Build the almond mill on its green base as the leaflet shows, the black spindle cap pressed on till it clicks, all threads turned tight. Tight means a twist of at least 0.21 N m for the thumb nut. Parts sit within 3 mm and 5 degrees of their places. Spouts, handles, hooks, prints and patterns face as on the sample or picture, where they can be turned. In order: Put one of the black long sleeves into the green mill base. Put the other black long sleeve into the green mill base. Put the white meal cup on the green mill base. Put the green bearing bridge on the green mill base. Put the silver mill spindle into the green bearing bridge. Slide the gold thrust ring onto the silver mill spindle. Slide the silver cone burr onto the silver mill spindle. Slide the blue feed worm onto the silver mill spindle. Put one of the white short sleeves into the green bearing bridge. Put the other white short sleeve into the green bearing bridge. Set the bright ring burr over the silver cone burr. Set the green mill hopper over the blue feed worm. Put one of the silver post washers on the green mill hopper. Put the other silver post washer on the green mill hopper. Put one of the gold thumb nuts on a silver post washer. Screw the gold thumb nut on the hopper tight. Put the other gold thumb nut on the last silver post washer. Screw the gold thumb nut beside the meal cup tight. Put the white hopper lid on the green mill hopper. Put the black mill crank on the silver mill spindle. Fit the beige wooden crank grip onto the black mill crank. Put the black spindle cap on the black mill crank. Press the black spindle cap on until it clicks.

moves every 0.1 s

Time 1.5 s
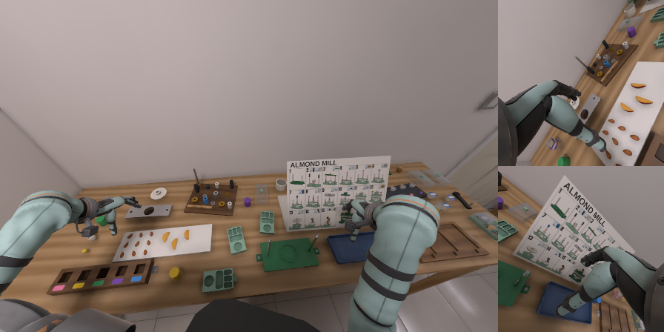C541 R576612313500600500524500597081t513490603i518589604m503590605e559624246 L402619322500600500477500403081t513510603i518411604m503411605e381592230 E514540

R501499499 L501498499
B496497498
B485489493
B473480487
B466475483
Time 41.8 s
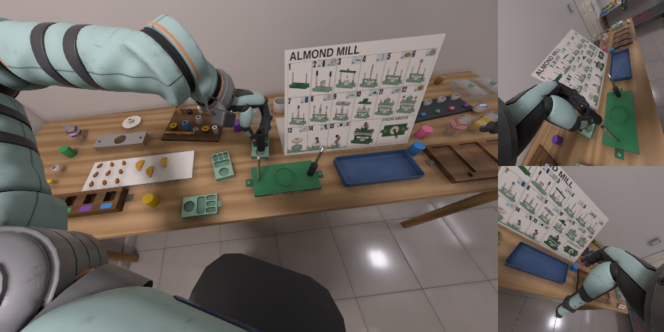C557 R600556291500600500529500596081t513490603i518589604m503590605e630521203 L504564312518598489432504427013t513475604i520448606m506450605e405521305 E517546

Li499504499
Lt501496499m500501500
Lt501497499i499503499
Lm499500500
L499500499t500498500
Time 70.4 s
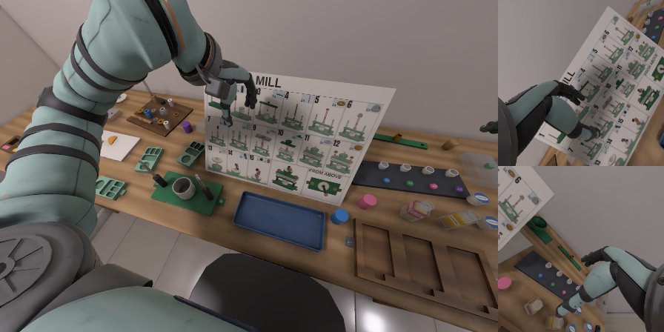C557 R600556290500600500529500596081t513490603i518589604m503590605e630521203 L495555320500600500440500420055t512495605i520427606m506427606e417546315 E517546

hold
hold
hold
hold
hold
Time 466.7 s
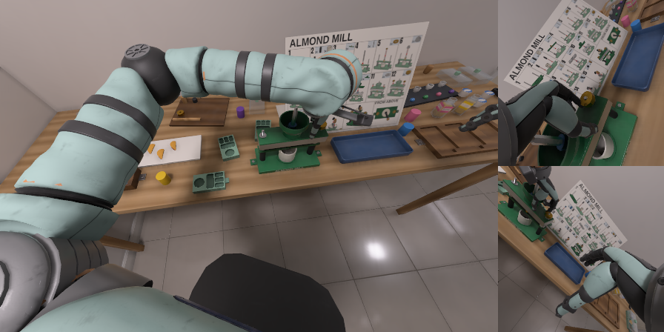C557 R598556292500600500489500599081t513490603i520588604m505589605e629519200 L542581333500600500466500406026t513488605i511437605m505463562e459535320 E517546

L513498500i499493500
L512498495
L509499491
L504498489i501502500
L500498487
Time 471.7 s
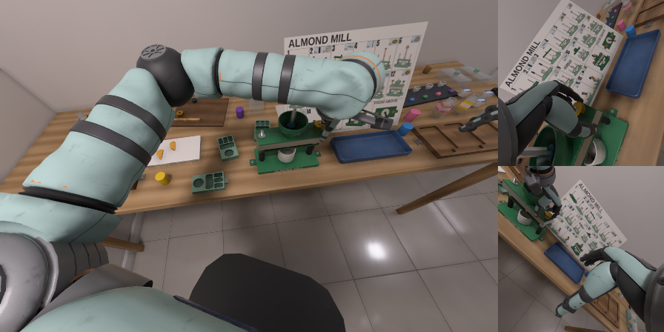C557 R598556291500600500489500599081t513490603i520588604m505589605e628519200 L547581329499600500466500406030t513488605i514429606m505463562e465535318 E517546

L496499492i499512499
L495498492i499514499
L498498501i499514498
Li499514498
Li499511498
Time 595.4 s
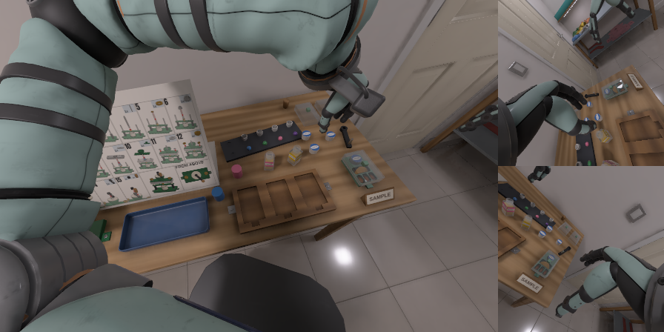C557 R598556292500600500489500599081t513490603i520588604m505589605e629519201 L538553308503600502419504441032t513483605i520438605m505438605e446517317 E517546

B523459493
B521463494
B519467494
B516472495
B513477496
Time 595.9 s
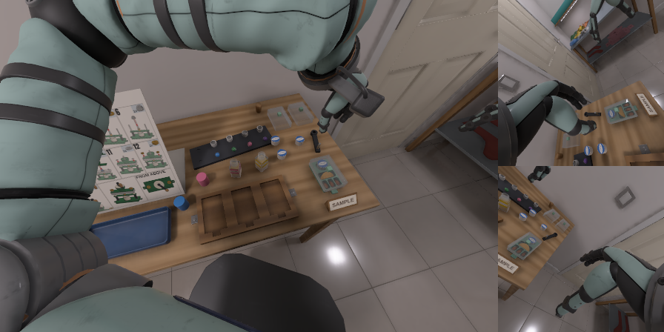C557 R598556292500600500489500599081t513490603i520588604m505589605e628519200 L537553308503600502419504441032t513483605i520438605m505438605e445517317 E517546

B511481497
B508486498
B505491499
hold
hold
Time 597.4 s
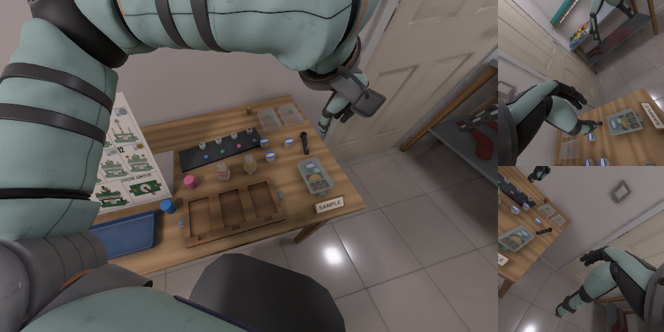C557 R598556292500600500489500599081t513490603i520588604m505589605e629519201 L538553308503600502419504441032t513483605i520438605m505438605e447517317 E517546

hold
hold
hold
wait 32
L500506508500504500500t500499500
L502515519500508500500t500495499i500502500m500502500
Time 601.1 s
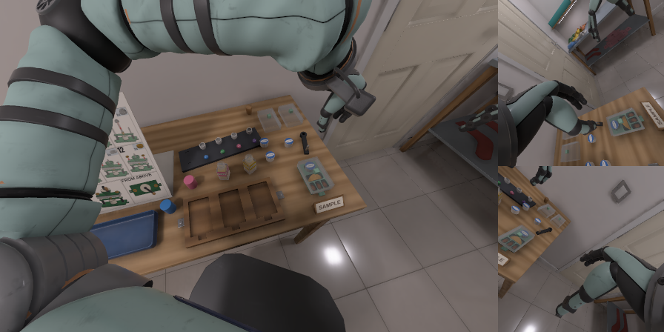C557 R598556292500600500489500599081t513490603i520588604m505589605e629520201 L538556311503600502417504445032t513483605i520438605m505438605e446519318 E517546

L503522528500512500500t500499500i500501500m500501500
L504527535500515499500t500495500i500502500m500502500
L505531539501516499500t500501500i501500500m500500501
L505532539501517499500i501500500
L505531539501517499500i500499500m500499500
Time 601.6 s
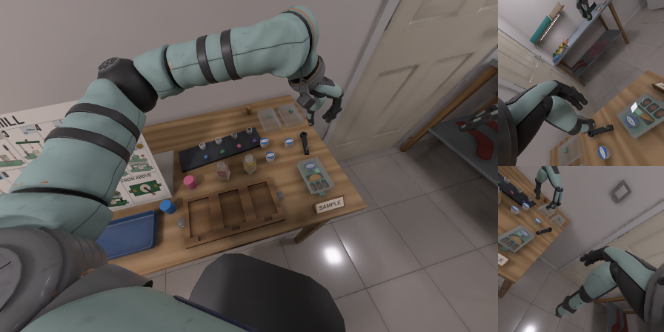C557 R598556292500600500489500599081t513490603i520588604m505589605e629519200 L542572331504600500404504471029t513481604i521440605m505439606e445540321 E517546

L505531539501517499500
L505533538501516499500i499500500
L505534537501515499500
L504536529501513500500
L503537519501509500500
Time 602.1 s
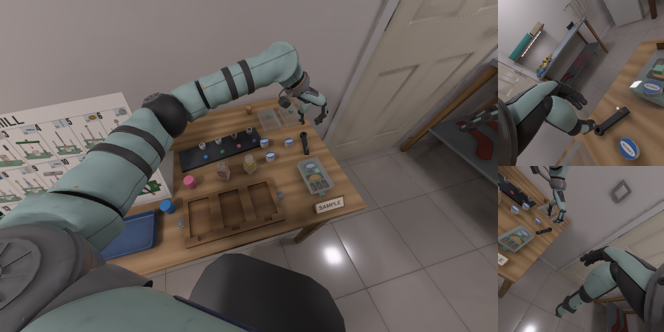C557 R598556291500600500489500599081t513490603i520588604m505589605e629519200 L545593350505600499400505499030t513481604i520439605m505439605e453556320 E517546

L501530510501505499500
L499521503
L499510500
hold
hold
hold
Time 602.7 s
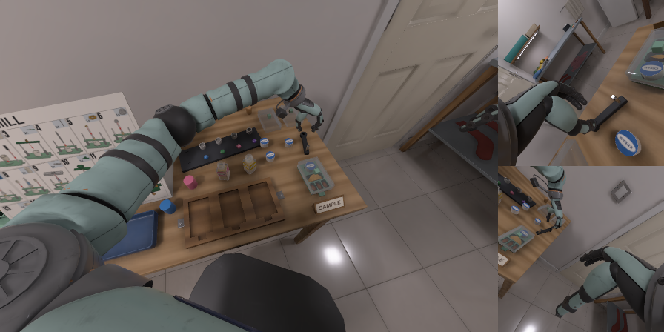C557 R598556292500600500489500599081t513490603i520588604m505589605e629519200 L545601352505600500400505502030t513481604i520439605m505439605e456562319 E517546

hold
hold
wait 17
L500507497500501500500
L501517496500502501500
L501521497
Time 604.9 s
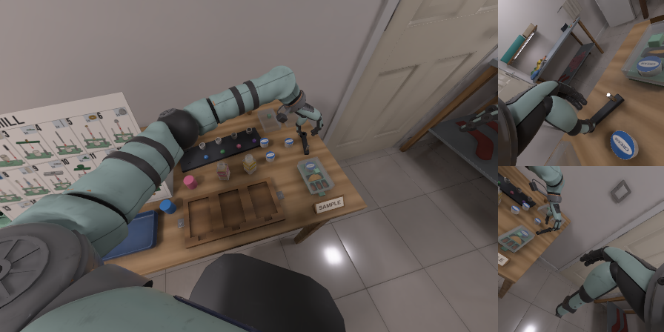C557 R598556292500600500489500599081t513490603i520588604m505589605e629519200 L546606351504600500400505503030t513481604i520439605m505439605e458564318 E517546

L500521498500501500500t500498500i500502500m500503500
L500517498t500496500i500504500m500505500
L499511499i500504500
L498505499t500499500i500502500m500501500
Lt500495499i500502499m500502499
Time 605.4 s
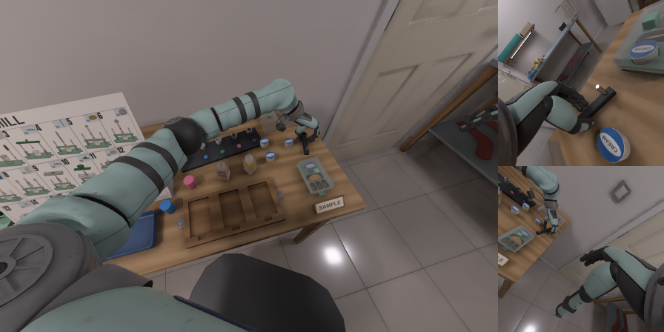C557 R598556292500600500489500599081t513490603i520588604m505589605e629519200 L546613351505600500400505504022t513478604i520443605m505443605e459569316 E517546

Lt501488497i500505499m500506498
Lt501487497i500506499
Lt502485495i499507498m500507497
Lt501486495i499507498m499507497
Li499507498
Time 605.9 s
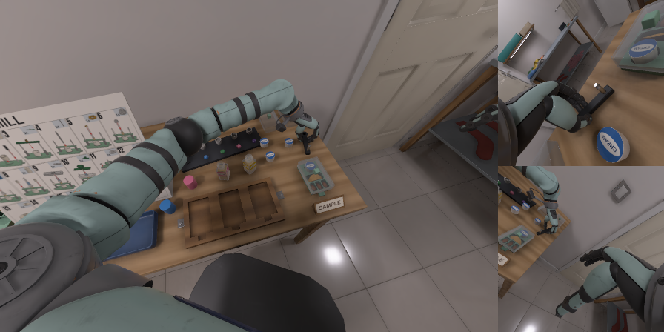C557 R598556292500600500489500599081t513490603i520588604m505589605e629519200 L546614351505600500400505504011t513471602i519447604m505447604e459569316 E517546

Lt501486495i499508498m499508498
L499498499i499509498
Lt501485494m500509497
Lt501484494i499509497
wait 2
L499491499
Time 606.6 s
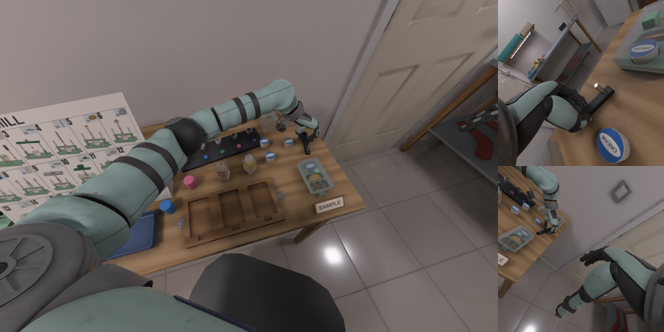C557 R598556292500600500489500599081t513490603i520588604m505589605e629519200 L546614351505600500400505504011t513471603i520448605m505448604e459569316 E517546

L499483499
L498475499
L498468498
L497460496500499500500
L496454492500497500500
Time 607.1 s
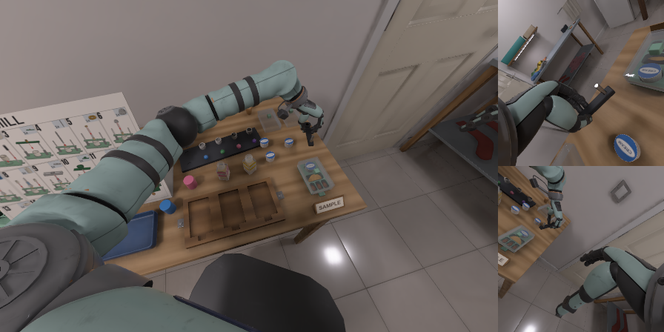C557 R598556291500600500489500599081t513490603i520588604m505589605e629519200 L546599350505600500400505503011t513471603i520448605m505448604e457562319 E517546

L492455484500493500500
L487459476500489500500e474474506
L483463470500486500500
L482465467499485500500
L482466466499485499500
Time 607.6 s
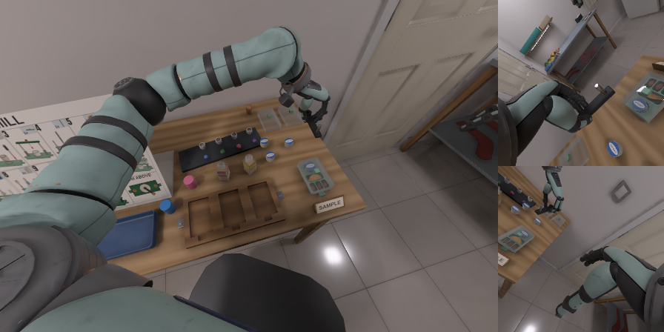C557 R598556291500600500489500599081t513490603i520588604m505589605e629519200 L539577337504600502402505482011t513471603i520448605m505448604e443547321 E517546

L483467466499485500500
L483467466499485500500
L483466467499485500500
L483468469499486500500
L485471471500487500500
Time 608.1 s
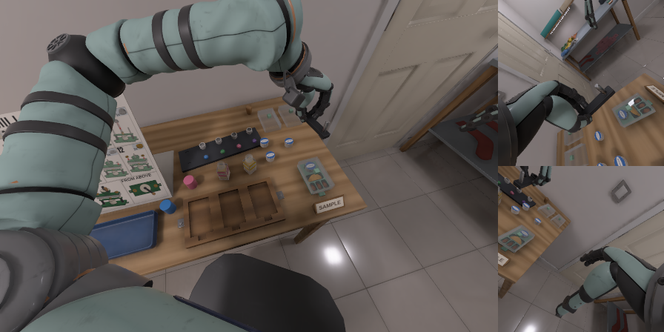C557 R598556292500600500489500599081t513490603i520588604m505589605e629519200 L530560320505600503411505455011t513471603i520448605m505448604e434528319 E517546

L488478478500490500500
L492485485499493501500
L495492492
hold
hold
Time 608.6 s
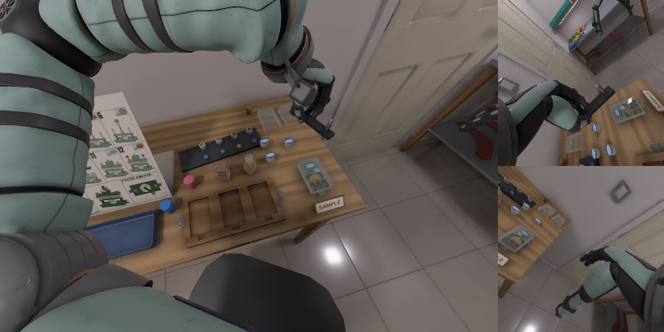C557 R598556292500600500489500599081t513490603i520588604m505589605e629519201 L527553313504600503417504445011t513471603i520448605m505448604e433520317 E517546

hold
L499498499
hold
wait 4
B500502506
B500505518
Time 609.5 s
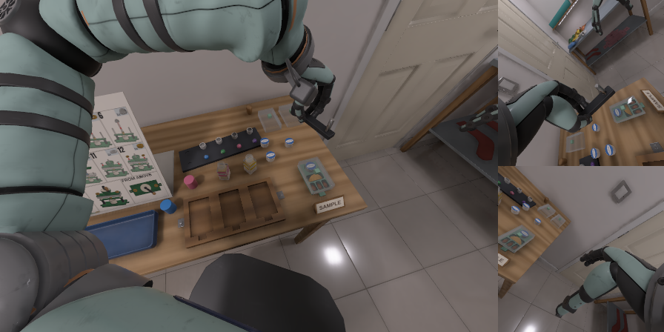C557 R598556292499600500489500599081t513490603i520588604m505589605e628519201 L527553313503600503416504445011t513471603i520448605m505448604e433520317 E517546

B499509532
L496499501500500499500 B499513545
B499517555
B498519563
B498521569
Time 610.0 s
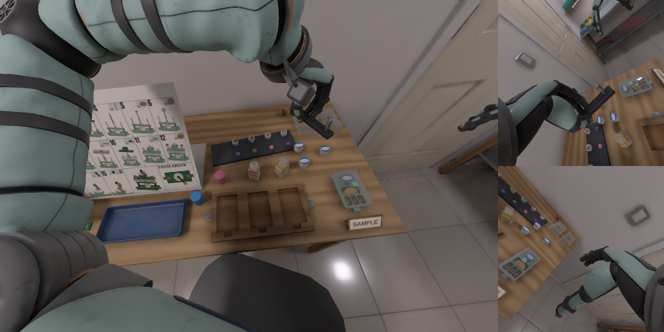C557 R598556292500600500489500599081t513490603i520588604m505589605e629519200 L526553313504600502416505445011t513471603i520448605m505448604e433520316 E517546

B498521572
B498521572
L499498498 B498520568
B498519562
B498516555
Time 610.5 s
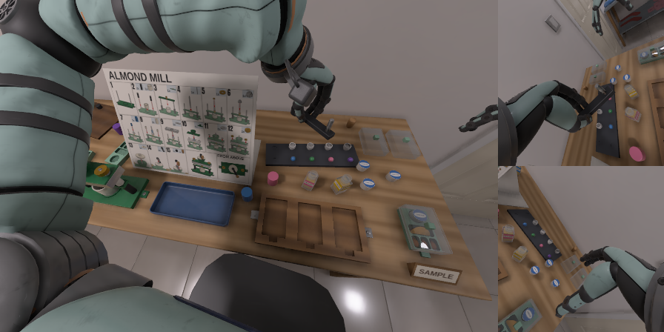C557 R598556291500600500489500599081t513490603i520588604m505589605e629519200 L527553312504600502416505445011t513471603i520448605m505448604e434520316 E517546

B499513545
B499509532
B499506518
hold
hold
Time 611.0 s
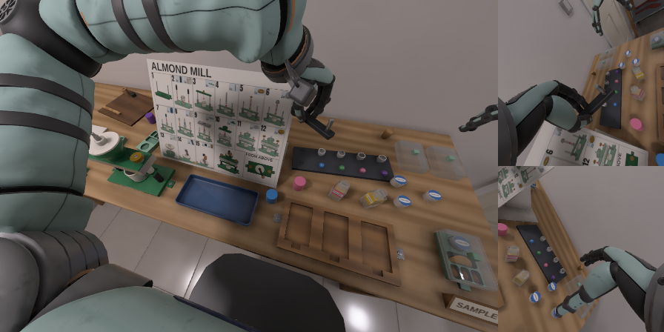C557 R598556292500600500489500599081t513490603i520588604m505589605e630519200 L527553313504600503416505445011t513471603i520448605m505448604e434520317 E517546

hold
hold
hold
hold
hold
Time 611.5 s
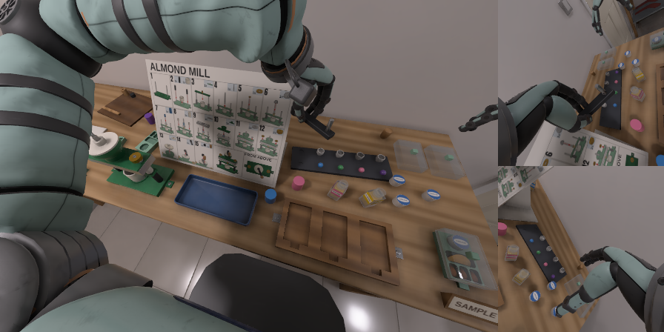C557 R598556292500600500489500599081t513490603i520588604m505589605e629519200 L527553313504600503416505445011t513471603i520448605m505448604e433520317 E517546

hold
hold
hold
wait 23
R499499501t500503501i500499501m500499500
R501504509500502500500t500510501i500490501m500493500
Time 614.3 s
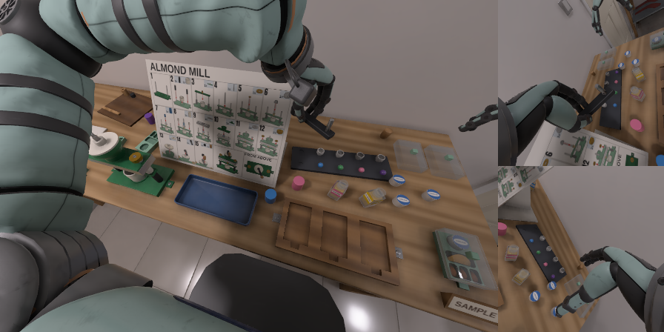C557 R598556292500600500489500599081t513490603i520588604m505589605e629520201 L527553313504600503416505445011t513471603i520448605m505448604e433520317 E517546

R504509518500504500500t500515501i500485501m500488500
R508514529501506500500t500513500m500488500
R510519537501508499500t500510499i500490499m500488500
R510521540501508499500t500510500i500490500m500488500
R510522541502508499500t500507500i500495500m500490500
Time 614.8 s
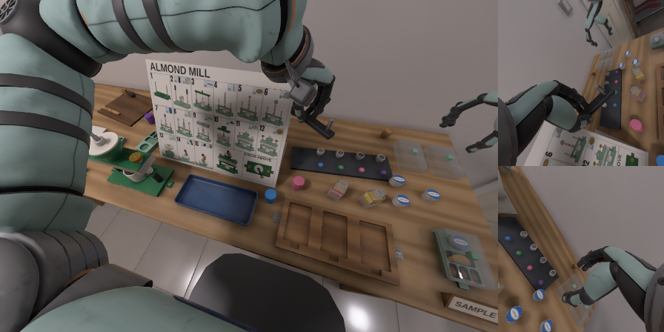C557 R603566309499600500501500600051t513508604i520570605m505572605e631524217 L527553313504600503416505445011t513471603i520448605m505448604e433520317 E517546

R511521542502509499500t500505500i500496500m500495500
R511521542502509499500m500499500
R511522542502509499500t500511498i499494499m500496499
R511522542502509499500t500502500i500499500m500498500e490514540
R511522542502509499500t500510499i499495500m500494499
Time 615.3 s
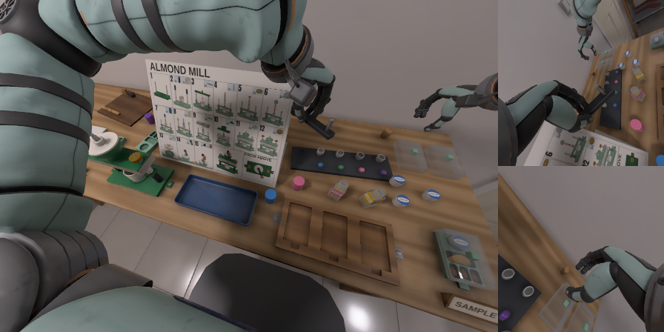C557 R610579333500600501518499598034t513518604i520564605m505565605e628532238 L527553312504600503416505445011t513471603i520448605m505448604e433520316 E517546

R511521542502509499500t500495501i500502501m500500501
R510521539502508499500
R509522533502507499500
R505520520502505499500
R502516508m500501500
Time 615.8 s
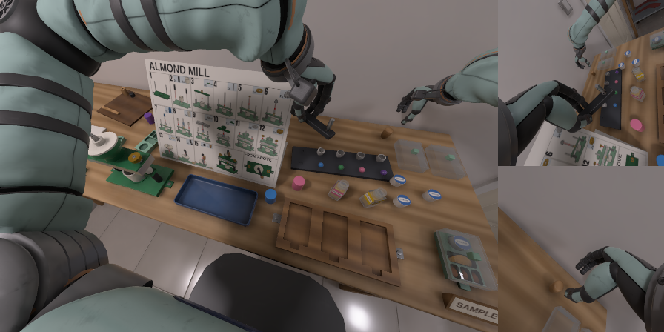C557 R615591351501600503531497595039t513513605i520565606m505565606e621541254 L527553312504600503416505445011t513471603i520448605m505448604e433519316 E517546

R500508502
hold
hold
hold
hold
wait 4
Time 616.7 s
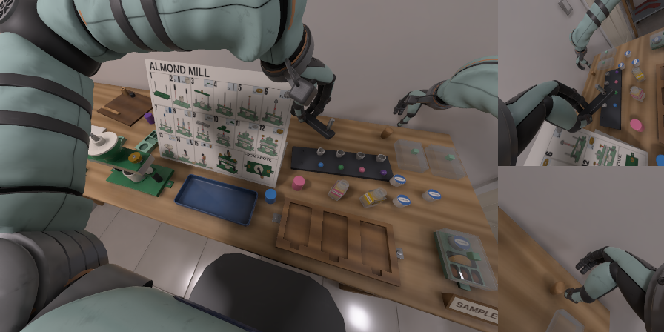C557 R615594352501600504531496595040t513513605i520565606m505566606e620542255 L527553312504600503416505445011t513471603i520448605m505448604e433519316 E517546

hold
hold
R499509499
R499520498
R499525498500501500500
R499526499t500503500i500496500m500497500
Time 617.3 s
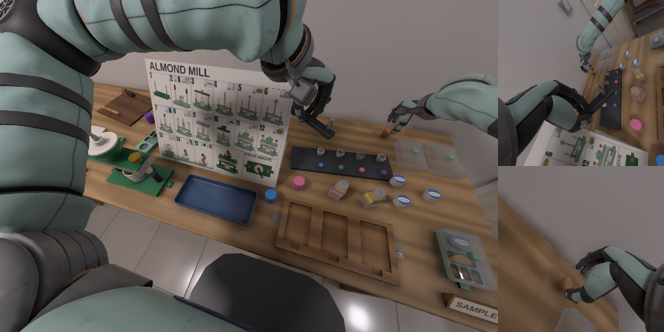C557 R615603352501600503532496595040t513513605i520565606m505566606e620546256 L527553312504600503416505445011t513471603i520448605m505448604e433519316 E517546

R499520499t500504500i500498500m500498500
R499512498500500500500t501514498i500493499m500493498
R499505498t500504500i500497500m500496500
R499500499t500509498i500494499m500494499
Rt499497501i501500500m500500501
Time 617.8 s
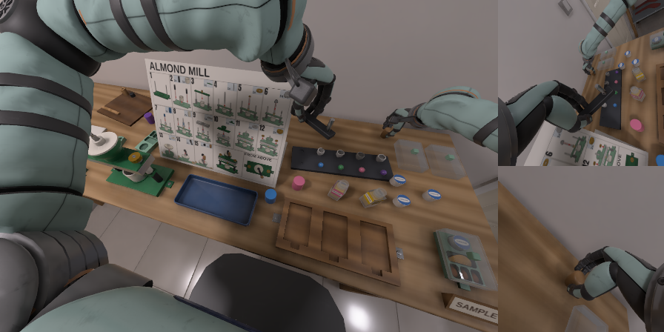C557 R616609352501600503532497595024t513523604i520559605m505559605e619550256 L527553312504600503416505445011t513471603i520448605m505448604e433519316 E517546

Rt499500500i500498500m500498500
Rt500501501i500496501m500496501
Rt500503500i500496500m500495500
Rt500505499i500497499m500497499
Rt501517495i499492498m500493497
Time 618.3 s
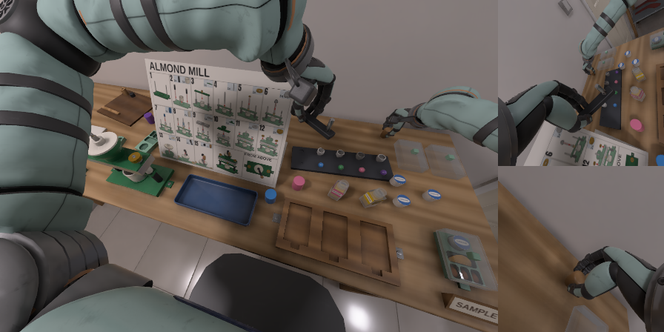C557 R615609352501600503532497595020t513523604i520556605m505556605e619550256 L527553312504600503416505445011t513471603i520448605m505448604e433519316 E517546

Rt503527490i498488496m500489495
Rt503524491
Rt503522492i498487496m499489496
Rt502519493i498488496m499490496
Rt502517494i499490497m499491497
